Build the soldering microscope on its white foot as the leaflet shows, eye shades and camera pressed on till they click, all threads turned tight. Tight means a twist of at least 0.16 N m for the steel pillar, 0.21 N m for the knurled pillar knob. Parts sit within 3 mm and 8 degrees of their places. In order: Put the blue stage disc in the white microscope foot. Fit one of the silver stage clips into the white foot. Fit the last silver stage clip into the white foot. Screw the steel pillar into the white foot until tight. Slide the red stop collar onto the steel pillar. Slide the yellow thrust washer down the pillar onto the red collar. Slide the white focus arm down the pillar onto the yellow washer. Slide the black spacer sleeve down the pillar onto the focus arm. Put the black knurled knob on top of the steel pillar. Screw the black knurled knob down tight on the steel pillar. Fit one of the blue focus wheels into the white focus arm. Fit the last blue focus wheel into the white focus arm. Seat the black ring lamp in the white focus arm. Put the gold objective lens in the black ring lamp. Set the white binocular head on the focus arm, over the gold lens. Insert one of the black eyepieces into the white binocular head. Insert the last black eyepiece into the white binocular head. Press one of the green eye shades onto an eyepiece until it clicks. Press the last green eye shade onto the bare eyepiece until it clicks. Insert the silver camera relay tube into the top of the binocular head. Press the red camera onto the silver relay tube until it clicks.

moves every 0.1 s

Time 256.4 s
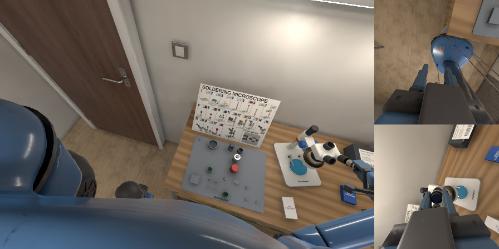C559 R658660302530559575529569434029e569653235 L452703275501600505596500471042e440626195

hold
hold
R500501502501500501500
R500503504
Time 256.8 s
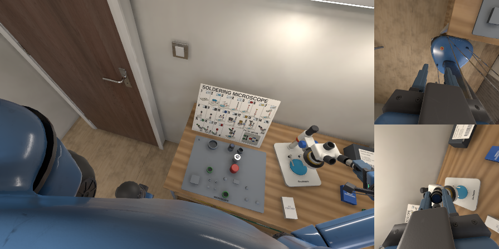C559 R658660302530559575529569434029e569653235 L452703275501600505596500471042e440626196

R500503504
R499503503500499500500
R499503503
R499503504500500500500
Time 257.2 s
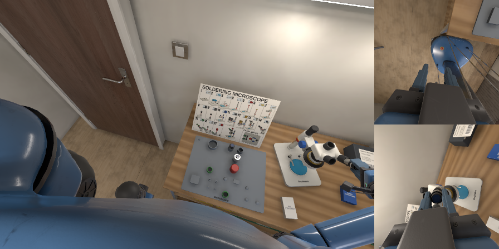C559 R658662304529559575529570434029e569653235 L452703275501600505596500471042e440626195

R500503504
R500503503
R500503503
R499503504
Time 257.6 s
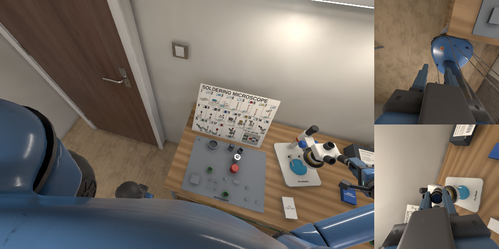C559 R658664305529559575529570434029e569653236 L452703275501600505596500471042e440626195

R499503504
R500503503
R500503503
R499502503
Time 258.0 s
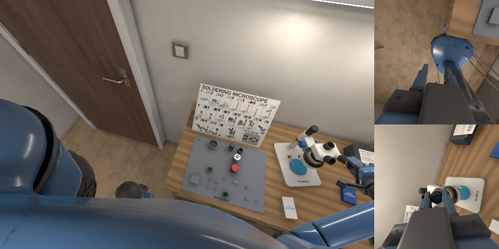C559 R658665307529559575529570434029e569653236 L452703275501600505596500471042e440626195

R499501502
hold
R500501501
hold
R500501501500500500510
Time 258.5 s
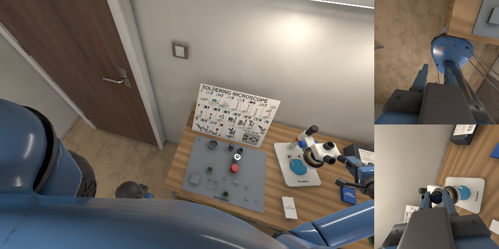C559 R658665307529559575529570434029e569653236 L452703276501600505596500471042e440626196

hold
hold
hold
hold
hold
